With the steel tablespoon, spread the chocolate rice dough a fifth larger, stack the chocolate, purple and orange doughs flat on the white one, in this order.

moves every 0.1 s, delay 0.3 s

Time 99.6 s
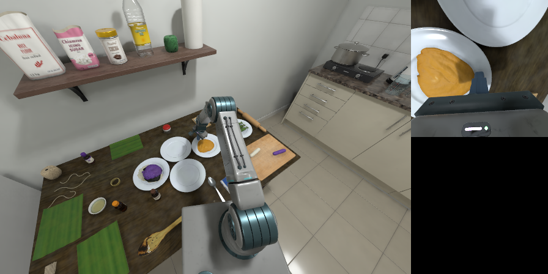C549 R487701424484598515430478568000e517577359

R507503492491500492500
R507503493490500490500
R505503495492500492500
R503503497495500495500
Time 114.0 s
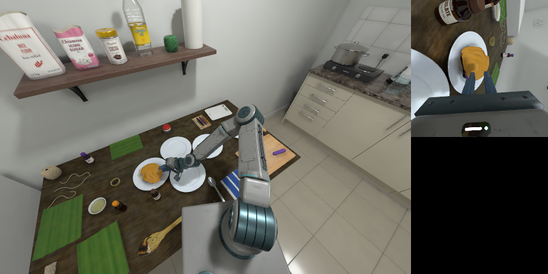C549 R435681350415553505447415503020e550591363

hold
R501498498500500499540
R507489493499500495540
R514479486499500491540
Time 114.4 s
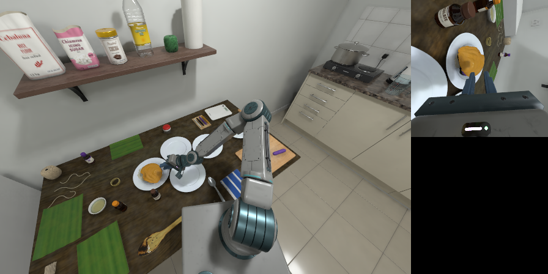C549 R438675350415553505447415503020e553585361

R519471481500500488520
R521468479499500486500
R522467479499500486500
R522468479499500486500
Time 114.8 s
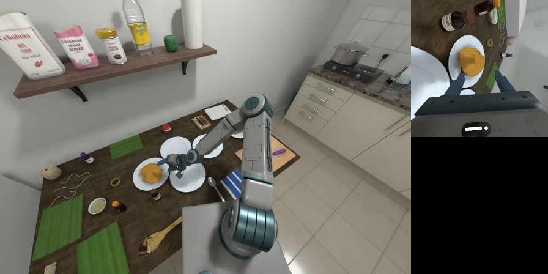C549 R441670347419558505442419504071e551574358

R520472481499500488500
R515478485499500490500
R509488492
R503495498500499498500
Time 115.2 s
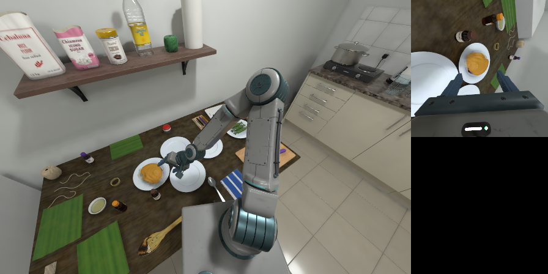C549 R450656339432573504427432505080e545544339

hold
R500500501500500500500
hold
hold
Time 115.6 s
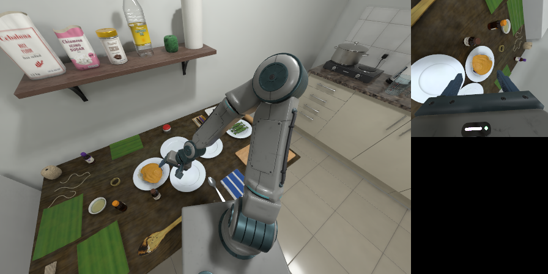C549 R454650335439579504421439505080e544533327

hold
hold
hold
hold
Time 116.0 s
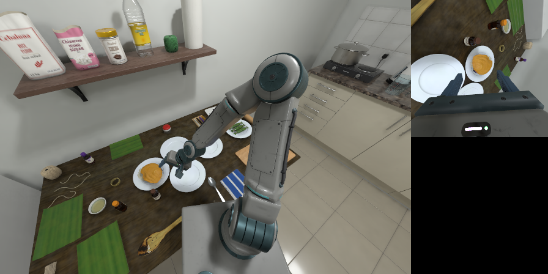C549 R454650335439579504421439505080e544533327

hold
hold
hold
hold
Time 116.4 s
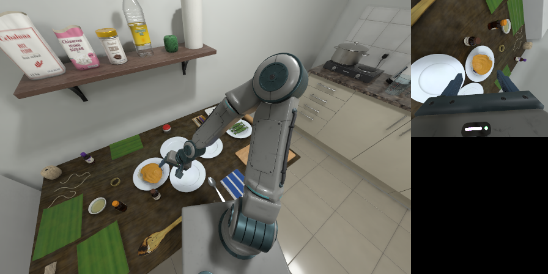C549 R454650335439579504421439505080e544533327

hold
hold
hold
hold
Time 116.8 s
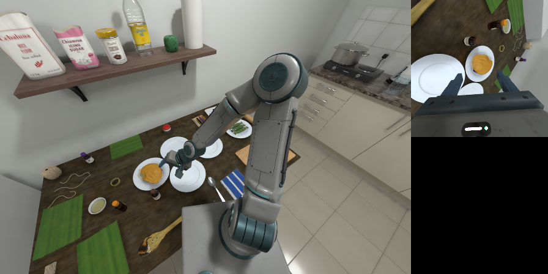C549 R454650335439579504421439505080e544533327

done
